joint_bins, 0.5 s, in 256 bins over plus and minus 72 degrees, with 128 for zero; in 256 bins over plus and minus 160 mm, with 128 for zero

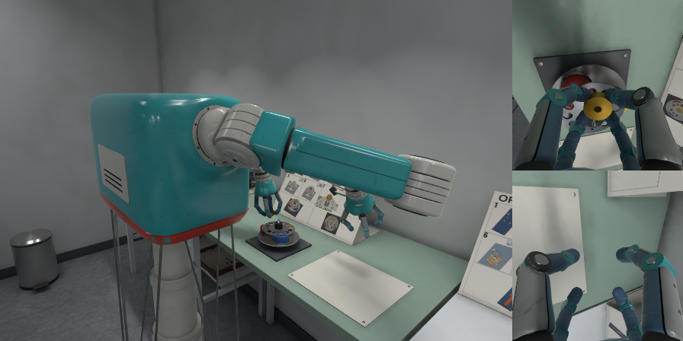R joints 48 65 -61 116 -130 71 -67, 478 -297 137, 43 -1 -90, 59 -75 29, 59, tips 0 -36 123, 37 0 123, 0 36 123, -36 0 123. L joints 47 17 -56 103 -137 97 114, 395 22 101, 16 -12 -98, 77 64 5, 26, tips 0 20 122, 20 0 123, 0 -19 123, -20 0 123. Torso joints 577. Base. Camera -322 -720 532, 64 73 -26, 75 -66 0

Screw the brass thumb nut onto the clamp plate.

128 128 128 128 128 128 128 120 128 128 128 128 128 128 128 128 128 128 128 128 145 116 125 107 147 136 162 23 128 128 128 128 128 128 128 128 128 128 128 128 127 128 128 128
